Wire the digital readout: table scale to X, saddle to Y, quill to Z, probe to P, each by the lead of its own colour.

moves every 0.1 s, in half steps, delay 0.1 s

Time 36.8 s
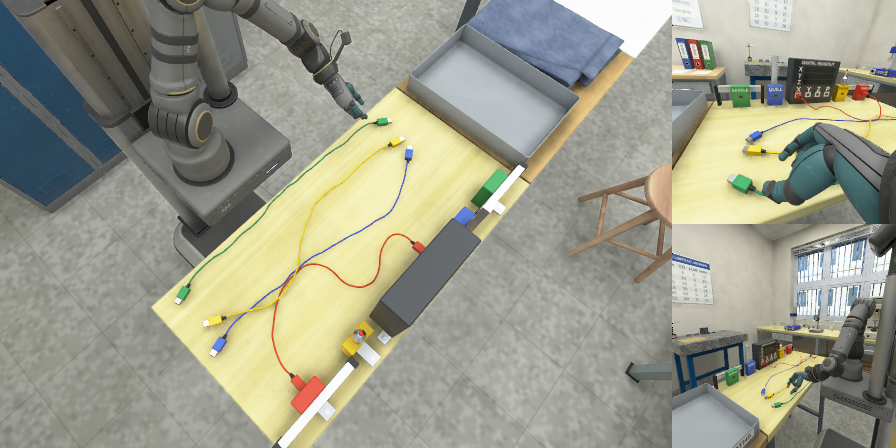C568 R520701408563577511517500401019t512517604i513561605m505536562e436611402

hold
hold
hold
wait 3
R522504502
R540514508
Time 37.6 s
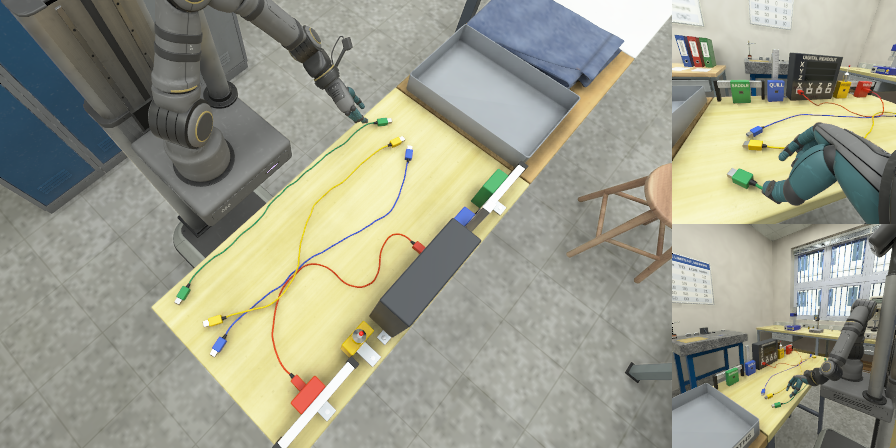C568 R521704408563577511517500401019t512517604i513561605m505536562e437612404

R559530510
R563542512
R553546508
R539544507
R526538503
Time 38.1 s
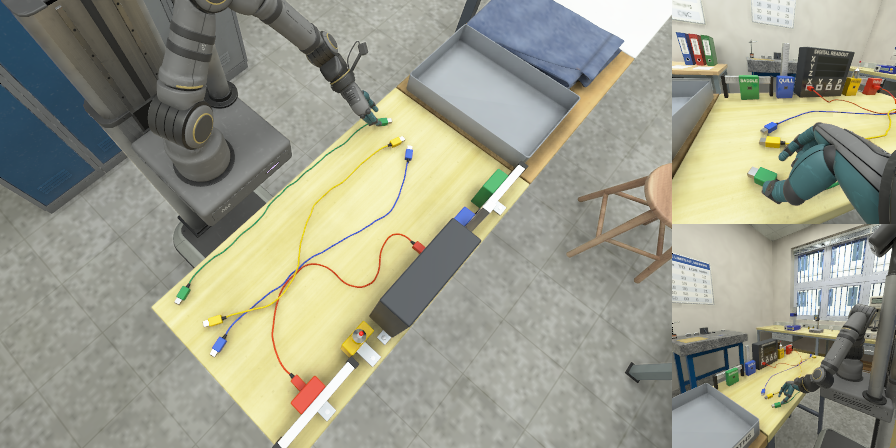C568 R531710411563577511516500401019t512517604i513561605m505536562e444618411

R518530500
R510520498
hold
R501504498
hold
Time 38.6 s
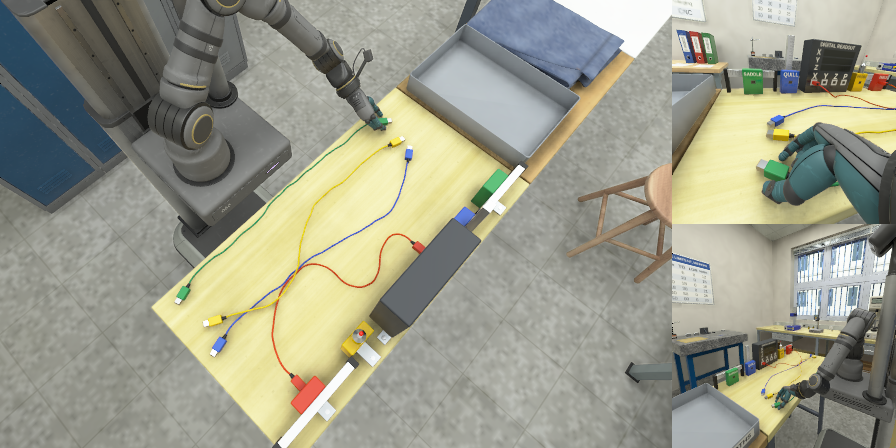C568 R534715411563577511517500401019t512517604i513561605m505536562e448623415

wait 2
Rt500505500i499496500
R500500497
Rt500505500i500496500
Rt500504500i500495500
Rt500504500i500495500
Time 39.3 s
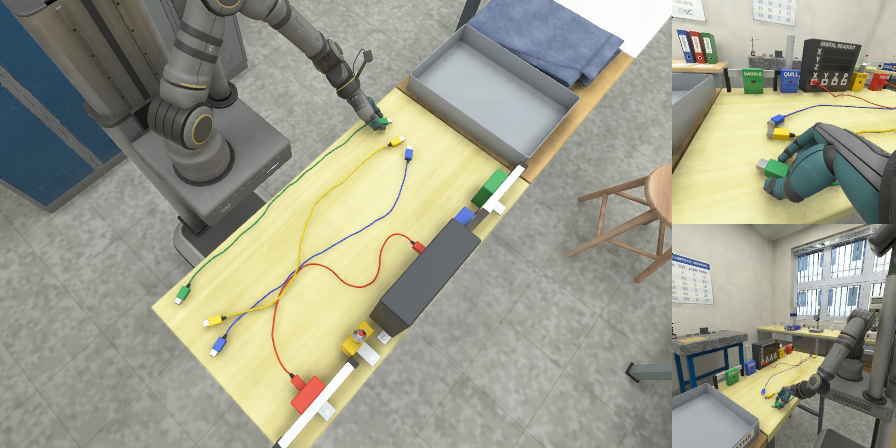C568 R534716411563577511517500401012t513522604i513557605m505536562e448623415

Rt500504500i500495500
Rt500504500i500495500
R500496497t500502500
R500484497t500504499i501495499m500500499
R501466493t501509497i502490497m500500497
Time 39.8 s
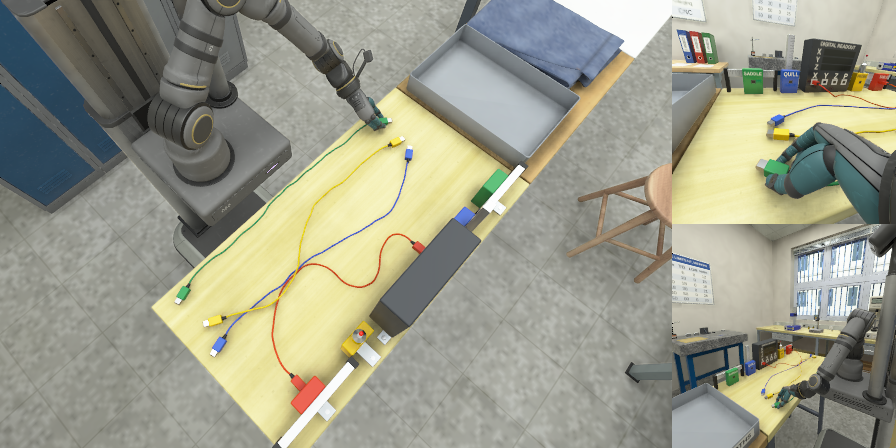C568 R534715411563577511517500401007t513525605i513553606m505537562e448623415

R505442475500506500500t501514495i502487495
R509422452498516499500m500500497
R517418415498532499500t501514496i502486495m500500497
R524426379500548500500
R531444351500558500500m500500497e527494468
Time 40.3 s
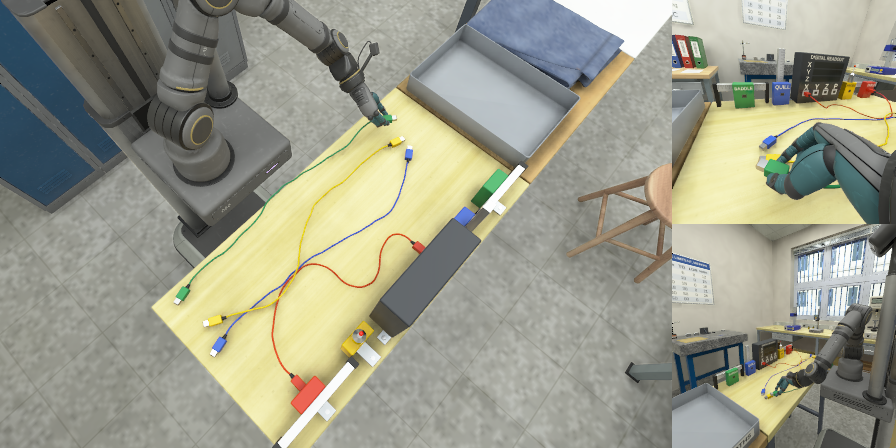C568 R536702401564577502504500400005t513526604i513551605m505537558e447617406

R534462335500562500500
R536480329500564500500
R536492327498564499500m500500498
R536502327500564500500
R535512328498564499500e588558472
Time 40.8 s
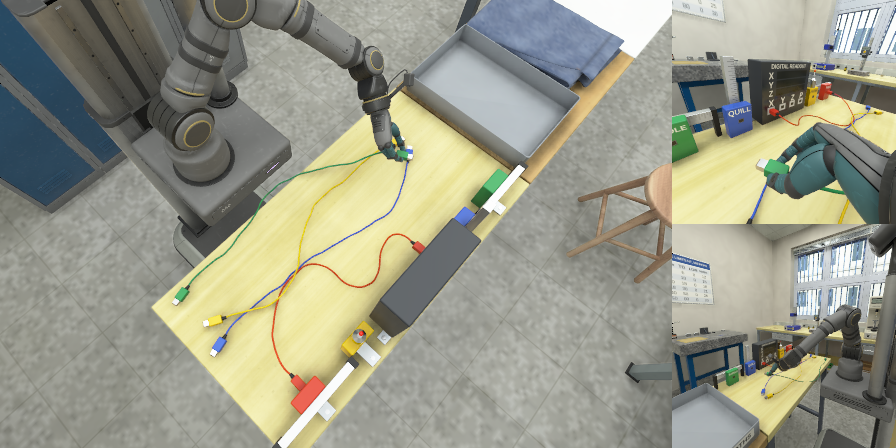C568 R543698368559577475462500408005t513526604i513552605m505537555e458620402

R537524335500560500500m500501498e596568460
R538534346500554497500e596574445
R536538376501540498500e580566436
R529536409501524498500e560552441
R519524446500512500500e533532460
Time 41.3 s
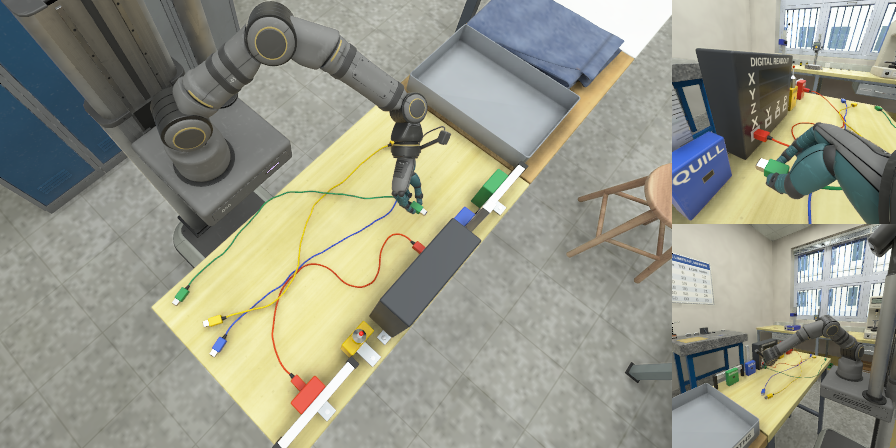C568 R550704339548576457433500426006t513526604i513552605m505538553e475633392

hold
hold
hold
hold
B500501500
B500508500
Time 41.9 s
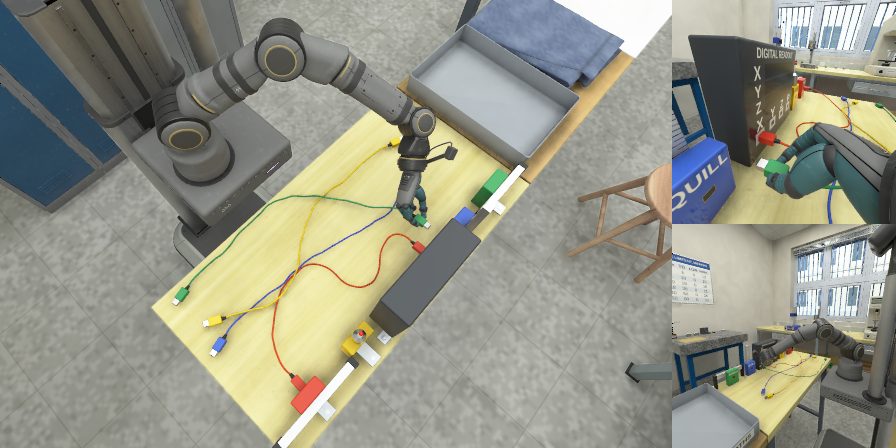C568 R551705336547576456432500427006t513526604i513552605m505538553e477635389

B500521500
B500537500
B501551500
B501559500
B501563500
